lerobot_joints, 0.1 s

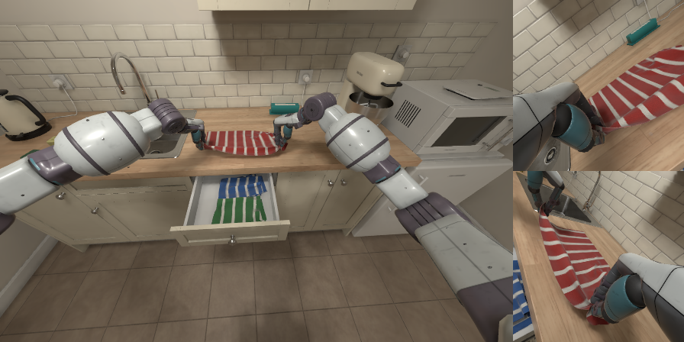R joints 71 36 -38 92 57 -69 -2, 841 -173 981, 8 6 -100, 81 58 10, 0, tips 21 47 154, 30 64 155, 6 62 155. L joints 91 46 -71 98 45 -63 48, 845 187 984, 11 -1 -99, -99 13 -11, 0, tips 19 -50 153, 30 -64 155, 6 -58 153. Torso joints 482. Base. Head -5 45. Camera 196 -7 1448, 70 -6 -71, -9 -100 0
{"right_j1.pos": 71.4, "right_j2.pos": 36.1, "right_j3.pos": -37.6, "right_j4.pos": 91.6, "right_j5.pos": 57.5, "right_j6.pos": -69.3, "right_j7.pos": -2.1, "right_grip.pos": 0, "right_thumb_x.pos": 20.8, "right_thumb_y.pos": 47.3, "right_thumb_z.pos": 154.1, "right_index_x.pos": 30.0, "right_index_y.pos": 64.5, "right_index_z.pos": 155.4, "right_middle_x.pos": 6.0, "right_middle_y.pos": 61.8, "right_middle_z.pos": 154.8, "left_j1.pos": 91.0, "left_j2.pos": 46.4, "left_j3.pos": -71.4, "left_j4.pos": 98.2, "left_j5.pos": 45.0, "left_j6.pos": -62.9, "left_j7.pos": 47.6, "left_grip.pos": 0, "left_thumb_x.pos": 19.5, "left_thumb_y.pos": -49.6, "left_thumb_z.pos": 153.4, "left_index_x.pos": 30.4, "left_index_y.pos": -63.7, "left_index_z.pos": 155.3, "left_middle_x.pos": 5.7, "left_middle_y.pos": -58.1, "left_middle_z.pos": 153.1, "t1.pos": 482.0, "forward.pos": 0.0, "left.pos": 0.0, "turn_left.pos": 0.0, "pan.pos": -4.9, "tilt.pos": 45.0}

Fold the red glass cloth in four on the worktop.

{"right_j1.pos": 69.9, "right_j2.pos": 37.5, "right_j3.pos": -37.8, "right_j4.pos": 95.2, "right_j5.pos": 57.2, "right_j6.pos": -71.1, "right_j7.pos": 0.2, "right_grip.pos": 0, "right_thumb_x.pos": 22.9, "right_thumb_y.pos": 65.7, "right_thumb_z.pos": 148.0, "right_index_x.pos": 29.2, "right_index_y.pos": 53.5, "right_index_z.pos": 151.3, "right_middle_x.pos": 6.1, "right_middle_y.pos": 57.3, "right_middle_z.pos": 152.5, "left_j1.pos": 90.8, "left_j2.pos": 48.3, "left_j3.pos": -72.4, "left_j4.pos": 101.5, "left_j5.pos": 45.9, "left_j6.pos": -63.8, "left_j7.pos": 48.8, "left_grip.pos": 0, "left_thumb_x.pos": 22.8, "left_thumb_y.pos": -65.7, "left_thumb_z.pos": 147.7, "left_index_x.pos": 29.1, "left_index_y.pos": -50.9, "left_index_z.pos": 150.7, "left_middle_x.pos": 6.1, "left_middle_y.pos": -55.3, "left_middle_z.pos": 151.6, "t1.pos": 481.8, "forward.pos": 0.1, "left.pos": 0.0, "turn_left.pos": 0.0, "pan.pos": -4.9, "tilt.pos": 45.0}
